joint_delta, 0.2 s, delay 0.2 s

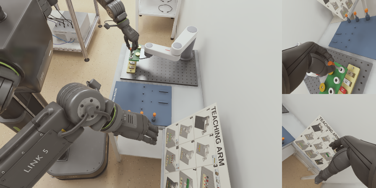R joints 138 80 -120 129 79 -74 50, 443 -300 355, 0 0 -100, 100 0 0, 81, tips 13 -10 103, 18 89 104, 3 90 105, -11 90 102, -24 88 86. L joints 104 77 -122 125 73 -37 14, 440 246 173, 0 0 -100, -78 63 0, 7, tips 13 -30 104, 20 -49 105, 5 -49 105, -8 -36 47, -18 -35 43. Torso joints 771. Base. Camera 439 -487 807, 5 57 -82, 100 -5 2

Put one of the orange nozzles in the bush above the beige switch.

Rt500500500 L448484486476442551525493t500493498i499504499m500504498r500500499l500501500 B500500500
